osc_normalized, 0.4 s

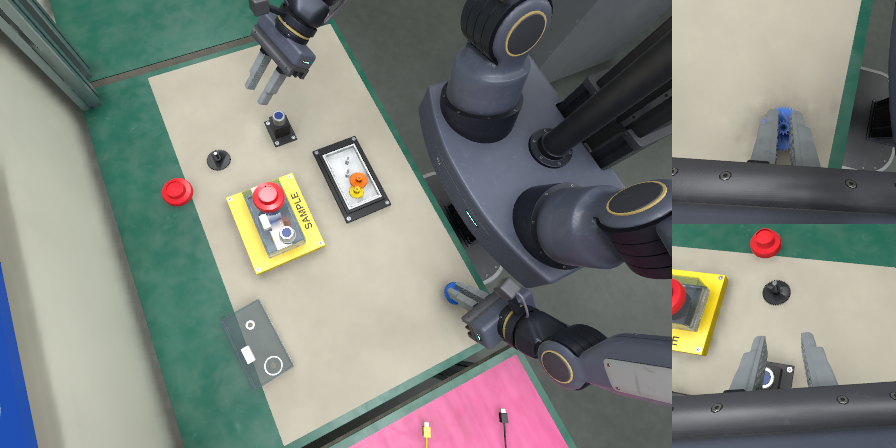R 473 -318 120, 65 16 -74, 23 -97 0, 32. L 273 175 32, 10 -57 -82, -98 -18 0, 10. Camera 562 127 687, -19 -24 -95, -91 42 7

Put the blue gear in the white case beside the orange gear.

[0.001, -0.003, -0.002, 0.000, 0.000, 0.000, 0.42, 0.371, -0.373, 0.122, 0.000, 0.000, 0.000, 1.00]
